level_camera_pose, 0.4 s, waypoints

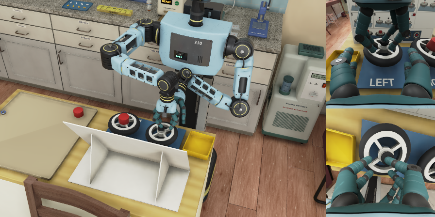R 51 1002 1089, 0 100 -2, -99 0 11, 25, tips 19 -25 131, 19 16 127, -19 25 131, -19 -26 131. L 70 1004 1143, -30 37 -88, -95 0 32, 112, tips 19 66 131, 19 -66 131, -19 -66 131, -19 66 131. Base. Camera 1112, 3 64 76, 100 -4 0
R513750522500600498401500511025t500500500i500500500m500500500r500500500 L517751536470537412405500532112t500500500i500500500m500500500r500500500 B500500500

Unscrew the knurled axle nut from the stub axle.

R514752520500600500464500593074t500500501i500549500r500501500 L517751536471537412405500532112 B500500499
